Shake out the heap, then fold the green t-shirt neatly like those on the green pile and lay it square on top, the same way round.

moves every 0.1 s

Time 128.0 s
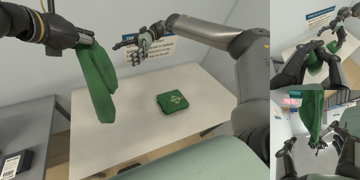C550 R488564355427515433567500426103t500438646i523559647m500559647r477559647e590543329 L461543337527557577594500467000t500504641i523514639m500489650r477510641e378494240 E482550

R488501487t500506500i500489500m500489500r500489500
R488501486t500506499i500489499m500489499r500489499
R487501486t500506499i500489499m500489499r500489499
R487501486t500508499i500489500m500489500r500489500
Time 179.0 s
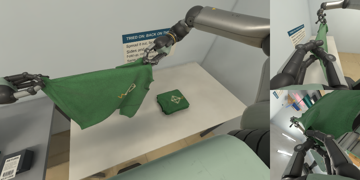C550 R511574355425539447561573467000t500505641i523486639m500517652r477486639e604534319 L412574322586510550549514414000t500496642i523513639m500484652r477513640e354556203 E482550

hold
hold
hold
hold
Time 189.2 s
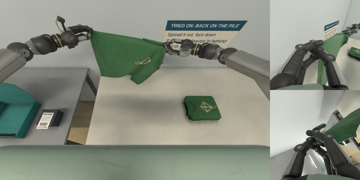C557 R547600392416520551492588453000t500505641i523486639m500517652r477486639e628564281 L441582394576512564563510423000t500495642i523513639m500483652r477513640e363569273 E500557

hold
hold
hold
hold
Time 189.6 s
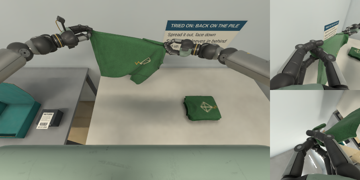C557 R547600392416520551492588453000t500506641i523486639m500518652r477486639e628564281 L441582394576512564563510423000t500494641i523513639m500483652r477513640e363569273 E500557

hold
hold
hold
hold
hold
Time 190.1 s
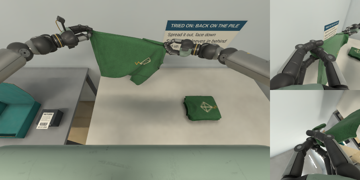C557 R547600392416520551492588453000t500505641i523486639m500517652r477486639e628564281 L441582394576512564563510423000t500495641i523513639m500483652r477513640e363569273 E500557

R502499498 L501499498
R508501498 L507500498
R516504498500499499500 L514502497
R525507497 L523504496
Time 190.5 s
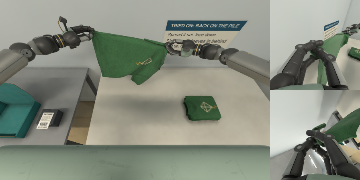C557 R550601392416520551493588453000t500506641i523486639m500518652r477486639e629564280 L444583394576512564563510423000t500495641i523513639m500483652r477513640e364570273 E500557

R530510496501499499500 L529506495500501501500
R530512494501499499500 L529508494
R526512493501499499500 L525509493500501501500
R518513493500499499500 L516510492
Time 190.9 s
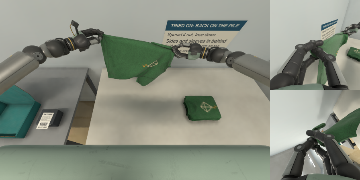C557 R561606390416521550495589454000t500506641i523486639m500518652r477486639e630564277 L455587392577513563562510422000t500494641i523513639m500483652r477513640e366574276 E500557

R511514492500499499500 L509511491
R504515490501498498500 L503513489499501501500e499500499
R501517487501497497500 L499514486499502502500
R498518484501497498500 L496515483499502502500
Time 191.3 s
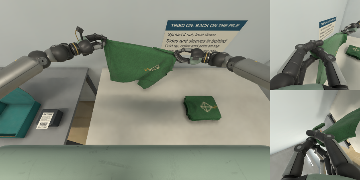C557 R564612387415523547499589455000t500505641i523486639m500517652r477486639e631565276 L458592388577515561560511421000t500495641i523513639m500483652r477513640e365574275 E500557

R497519481501498498500 L496518481499502502500
R496520478501497497500 L495520479
R495520477501497497500 L494520477500502502500
R495518478501497498500 L492520478499502502500
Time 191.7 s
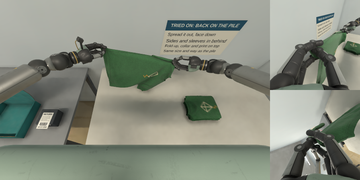C557 R562621378414525544504590456000t500506641i523486639m500518652r477486639e632567273 L456601380579518559558512420000t500494641i523513639m500483652r477513640e363574269 E500557

R494517479501497498500 L492520479499502502500
R494516481501497497500 L492518480499502502500
R493513482 L491517481499502502500
R492512483501498498500e500499500 L490517482
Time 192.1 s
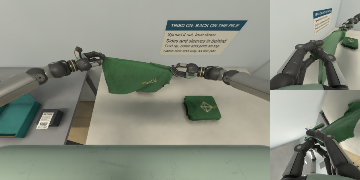C557 R559628371413527541508590457000t500506641i523486639m500518652r477486639e633568271 L453609372579521557556512418000t500495641i523513639m500483652r477513640e360573264 E500557

R491512482501497497500 L489516482500502502500
R489511483501497497500 L486516482500502502500
R487511483501497498500 L485516483499502502500
R485510483501497498500 L483516483499502502500
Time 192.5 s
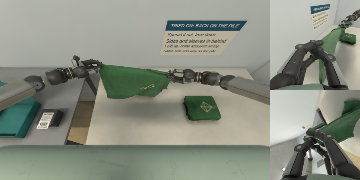C557 R554634364412530538513590459000t500505641i523486639m500518652r477486639e633568271 L448617365580523555553513416000t500495641i523513639m500483652r477513640e358571260 E500557

R484509484501497498500 L482515483499502502500
R484508484501497497500 L481515483
R484507485501498497500 L481514485499502501500
R486505487501498498500 L484511488
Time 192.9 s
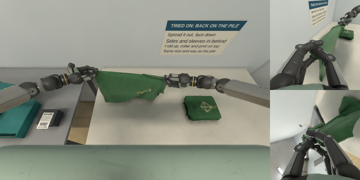C557 R547638358412532535518590461000t500506641i523486639m500518652r477486639e633569271 L440623359581526552551513415000t500494641i523513639m500483652r477513640e356568255 E500557

R489504490500498499500 L488508491500501502500
L493504494
R499500498
hold
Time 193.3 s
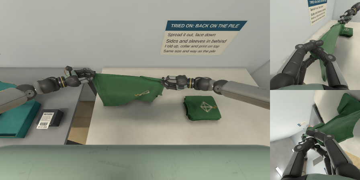C557 R544640356412533533519590461000t500506641i523486639m500518652r477486639e633569271 L437626357581527552550513414000t500495641i523513639m500483652r477513640e356567254 E500557

hold
hold
hold
hold
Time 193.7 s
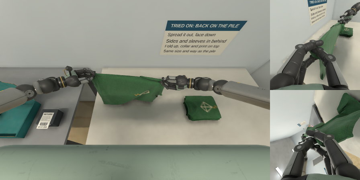C557 R544640356412533533519590461000t500505641i523486639m500518652r477486639e633569271 L437626357581527552550513414000t500495641i523513639m500483652r477513640e356567254 E500557

R501498499
hold
hold
hold
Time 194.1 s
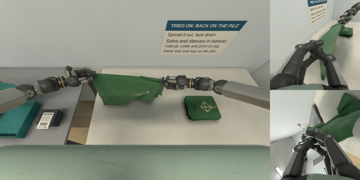C557 R544640356412533533519590461000t500506641i523486639m500518652r477486639e633569271 L437626357581527552550513414000t500494641i523513639m500483652r477513640e356567254 E500557

hold
hold
hold
hold
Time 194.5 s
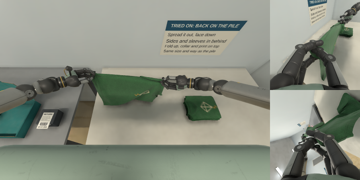C557 R544640356412533533519590461000t500506641i523486639m500518652r477486639e633569271 L437626357581527552550513414000t500495641i523513639m500483652r477513640e356567254 E500557

hold
hold
hold
hold
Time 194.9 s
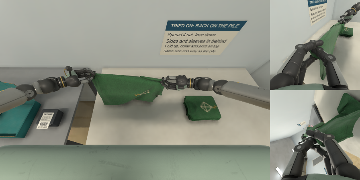C557 R544640356412533533519590461000t500505641i523486639m500518652r477486639e633569271 L437626357581527552550513414000t500494641i523513639m500483652r477513640e356567254 E500557

hold
hold
hold
R501499498 L500499498
R501501495500500499500 L500503494
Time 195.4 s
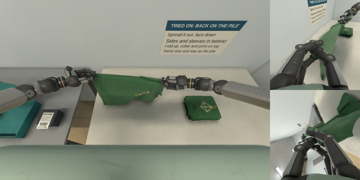C557 R544640355412533533519590461000t500506641i523486639m500518652r477486639e633569271 L437626357581527552550513414000t500495641i523513639m500483652r477513640e356567254 E500557

R501503490501499499500 L500507490500501500500
R501506484501498498500 L500512484499501501500
R501508480501498498500 L499516479499501502500
R501509477501497498500 L499518477499502502500
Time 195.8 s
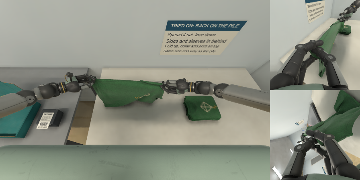C557 R544643350412535531522590463000t500507640i523486639m500518652r477486639e634569268 L437631351582529550549513414000t500495641i523513639m500483652r477513640e355567252 E500557

R501510477501497497500 L499517478499502502500
R501511477501497497500 L500518478499502502500
R500511478501497498500 L500519478
R501511478501497498500 L500518478499502501500
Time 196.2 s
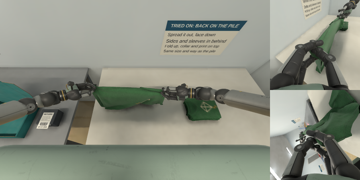C557 R544648339412538528527590465000t500505641i523486639m500518652r477486639e635569266 L437641341582532547546513412000t500494641i523513639m500483652r477513640e355566250 E500557

R501511478501497497500 L500518478499502502500
R501512478501497497500 L500517478499502502500
R501512477501497498500 L499518478499502502500
R500512477501497498500 L499518478500502502500
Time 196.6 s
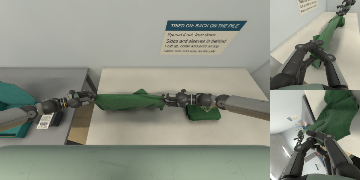C557 R544654330412541524532589468000t500506641i523486639m500518652r477486639e636569263 L437649332583535544543513410000t500495641i523513639m500483652r477513640e355567248 E500557

R500512478501497498500 L499518478499501502500
R501513479501497498500 L500517479499501502500
R501514478501497497500 L500518478499502502500
R501513478501497497500 L500518478499502502500
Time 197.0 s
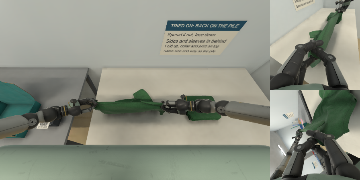C557 R544660321412543521537588471000t500507640i523486639m500518652r477486639e636570262 L437657322583537542540513409000t500494641i523513639m500483652r477513640e355568247 E500557

R501513478501497497500 L499518479500502502500
R501514478501497498500 L499518479500502502500
R501515479501497498500e499502501 L500518478499502502500
R501515479501497497500e499502502 L500518479499502502500
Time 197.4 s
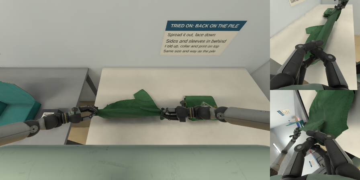C557 R544667312413546518541587474000t500506641i523486639m500518652r477486639e636571261 L437665314583540539537514408000t500494641i523513639m500483652r477513640e355570246 E500557

R501515479501497497500 L500518478499502502500
R501515478501497498500 L500518478499502502500e501504501
R501516478501497498500 L500518478499501502500
R502517478501497497500 L500519479499501502500
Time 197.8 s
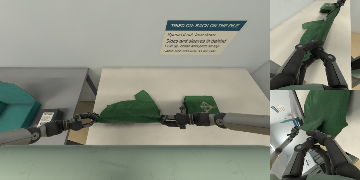C557 R544673304414549515545586477000t500506641i523486639m500518652r477486639e636573260 L437672306583542537535513407000t500495641i523513639m500483652r477513640e356572246 E500557

R502517479501497497500 L501519478499502502500
R502517479501497497500 L501518479499502502500
R502517480501497498500 L501519479499502502500
R503518479501497498500 L501519479499502502500
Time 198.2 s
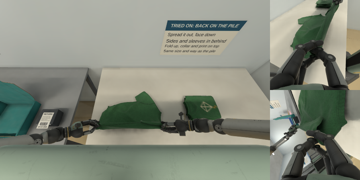C557 R544682295415552511549585480000t500507640i523486639m500518652r477486639e635575260 L437681296583545534531513406000t500494641i523513639m500483652r477513640e357576245 E500557

R503518478501497497500 L501518479500502502500
R501518478501497497500 L500518479499502503500
R500518479501498497500 L501519479
R500518479501498497500 L501519479499502502500
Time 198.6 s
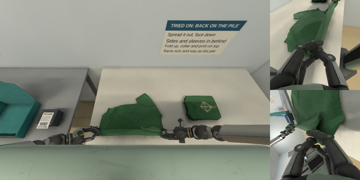C557 R544690286417555509553583483000t500506641i523486639m500518652r477486639e634579260 L438690287582548531528513405000t500494641i523513639m500483652r477513640e358580244 E500557

R500517479501497498500 L501517479499502502500
R500514483501497498500 L500514483500501502500
R500510488 L500510487500501502500
R500504493 L500505493
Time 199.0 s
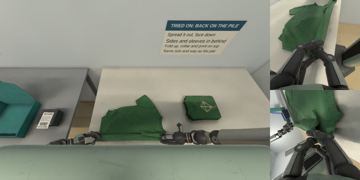C557 R544696279418557507556582486000t500506640i523486639m500518652r477486639e632583260 L438696280581550529526513404000t500495641i523513639m500483652r477513640e360584243 E500557

hold
hold
hold
hold
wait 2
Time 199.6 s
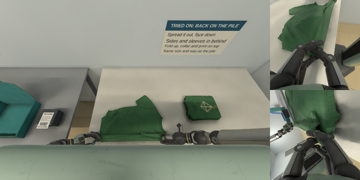C557 R544696279418557507556582486000t500506640i523486639m500518652r477486639e632583260 L438696280581550529526513404000t500494641i523513639m500483652r477513640e360584243 E500557

R501500499
hold
hold
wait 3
R500494500500500499500 L500497499499499499500
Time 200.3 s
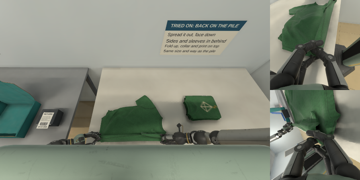C557 R544696279418557507556582486000t500506640i523486639m500518652r477486639e632583260 L438696280581550529526513404000t500494641i523513639m500483652r477513640e360584243 E500557

R499489500 L500494500498497499500
R499484502500499498500 L500490501497496499500
R499481504499499498500 L500488502496495499500
R500480507499500498500 L500488504495495498500
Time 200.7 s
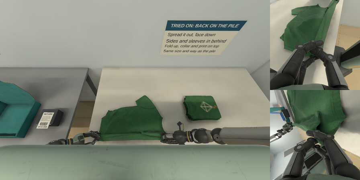C557 R544691280419559506558581486000t500507640i523486639m500518652r477486639e634578259 L438693281581550531530509405000t500494641i523513639m500483652r477513640e358581242 E500557

R500482508499500498500 L500489505495495498500
R499484509500499498500e503488503 L499490506495495498500
R499485511500499498500 L500490507495494498500
R499487514499500498500 L500490510496494498500
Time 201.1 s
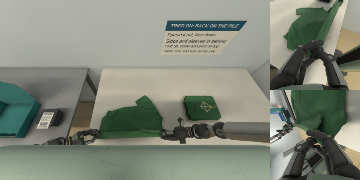C557 R543683285421561505560578486000t500506640i523486639m500518652r477486639e636573260 L438688284580551533539499408000t500494641i523513639m500483652r477513640e357578242 E500557

R500488517499500497500 L500490511496495498500
R500489518 L500492512495495498500
R500491520500499498500 L500493513495495498500
R500495520500499498500 L500495514495495498500
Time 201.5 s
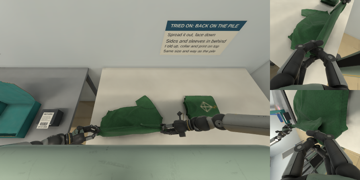C557 R543679293423564504563576485000t500506640i523486639m500518652r477486639e636571262 L438685290578551536546492412000t500494641i523513639m500483652r477513640e357576242 E500557

R500498521500500498500 L500498515495495499500
R500500523500500498500 L500500516496495499500
R500501523499500498500 L500500517496495498500
R500502521499500497500 L499501516496495498500
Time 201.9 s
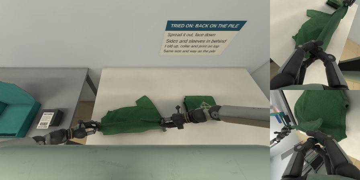C557 R543679302425566504565575485000t500507640i523486639m500518652r477486639e634572267 L438685296577552538551485415000t500493641i523513639m500483652r477513640e357578243 E500557

R500504516 L500503512496495499500
R500507507500499498500 L500505505495494499500
R500511500500499497500 L500507500495494498500e502505503
R500515494 L500510495495494498500
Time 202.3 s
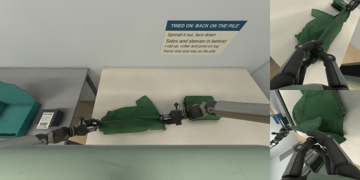C557 R543682307428569502568572485000t500506640i523486639m500518652r477486639e632574270 L438687300575553540558477422000t500494641i523513639m500483652r477513640e358580244 E500557

R501518490500500498500 L500511493495495498500
R501518487500500498500 L500512491496495499500
R501514486500500498500e497505502 L500509492497496499500
R501512483499500498500 L500508491497496499500
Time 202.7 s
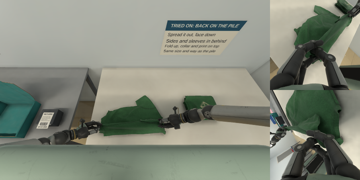C557 R543689303429571502569570485000t500506640i523486639m500518652r477486639e630577271 L438691298573554542563471427000t500494641i523513639m500483652r477513640e360583243 E500557

R500510483500500498500 L500507491497496499500
R500511482 L500508491497497499500
R500511482500500499500 L500508491497497499500
R500511482 L500508491497497499500
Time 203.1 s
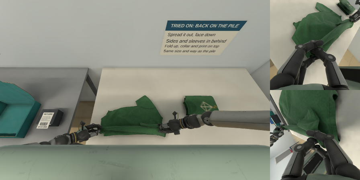C557 R543695295431572501571568484000t500507640i523486639m500518652r477486639e630579270 L438695294572554543566466433000t500494641i523513639m500483652r477513640e361586242 E500557

R500510483500500498500 L500509491498497499500
R500508486 L500508492498498500500
R499505490 L500505494498498500500
R500503494 L500502497
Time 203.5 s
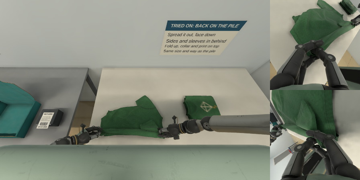C557 R542698290432573501572567484000t500506640i523486639m500518652r477486639e629582269 L438699292571555544568464436000t500494641i523513639m500483652r477513640e362588241 E500557

L500500499500500500500
hold
hold
hold
hold
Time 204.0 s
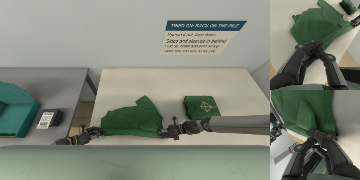C557 R542699289432573501572567484000t500507640i523486639m500518652r477486639e629582269 L438699291571555544568463436000t500493641i523513639m500483652r477513640e362588241 E500557

hold
hold
L500500500
hold
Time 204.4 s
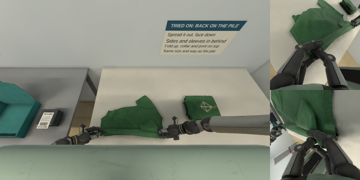C557 R542699289432573501572567484000t500506640i523486639m500518652r477486639e629582269 L438699292571555544568463436000t500494641i523513639m500483652r477513640e362588241 E500557

hold
hold
R500498499 L500494497502501500500
R500497498 L500488495503503501500
R501496497 L500483491504505502500
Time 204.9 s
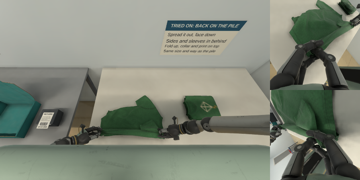C557 R542698289432573501572567484000t500506640i523486639m500518652r477486639e630582268 L439697291571555544567465434000t500494641i523513639m500483652r477513640e361586241 E500557

R501496496 L500480489505506502500
R500496497 L500482487505507502500
R500497497 L501485487506507502500
R501497496 L501491486506507501500
